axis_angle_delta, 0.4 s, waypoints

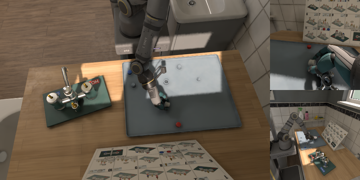R 492 123 860, 14 66 -74, 98 -21 0, 17, tips 12 19 105, 13 60 105, 6 36 62. Base. Camera 747 -16 1600, -42 0 -91, 7 100 -3

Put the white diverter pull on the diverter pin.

position: 0.0 0.1 -0.1; gripper: 0.9; thumb: 0.1 0.6 0.0; index: 0.0 -0.5 0.0; middle: 0.0 0.0 0.0
base: 0.0 0.0 0.0
